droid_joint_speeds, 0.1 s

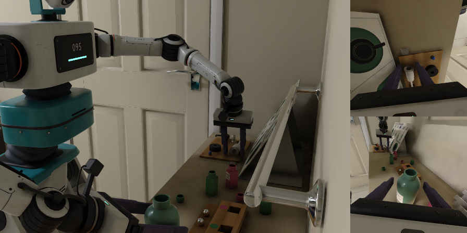R joints 86 80 -125 99 10 29 -125, 486 -289 93, 55 72 -42, 79 -61 0, 104. L joints 88 29 -114 65 -94 74 -58, 578 296 28, 3 25 -97, -99 13 0, 50. Torso joints 333. Base. Camera 674 -901 503, -25 93 -28, 97 25 -1

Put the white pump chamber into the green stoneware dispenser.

[-0.01, -0.01, 0.01, -0.01, 0.01, 0.00, -0.01, 0.50, 0.00, 0.00, 0.00, 0.00, 0.00, 0.00, 0.00, 0.92, 0.000, 0.000, 0.000, 0.00]
